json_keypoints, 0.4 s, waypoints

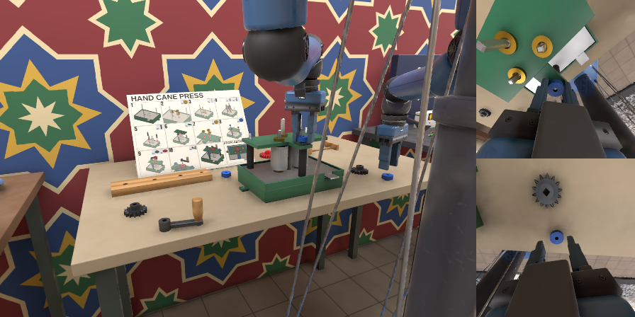R 309 -335 54, -1 0 -100, 26 -96 0, 46. L 345 -42 161, 0 0 -100, -82 -57 0, 31. Base. Camera -300 420 337, 88 -37 -29, -39 -92 -2
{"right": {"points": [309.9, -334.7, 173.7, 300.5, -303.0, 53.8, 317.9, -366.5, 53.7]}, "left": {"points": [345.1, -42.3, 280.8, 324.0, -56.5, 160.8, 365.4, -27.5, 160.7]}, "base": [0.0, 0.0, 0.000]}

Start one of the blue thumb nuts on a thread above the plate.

{"right": {"points": [310.4, -334.9, 173.6, 300.9, -303.1, 53.7, 318.3, -366.6, 53.5]}, "left": {"points": [344.7, -42.6, 278.5, 324.5, -37.2, 158.5, 365.1, -46.8, 158.5]}, "base": [0.1, -0.2, 0.000]}
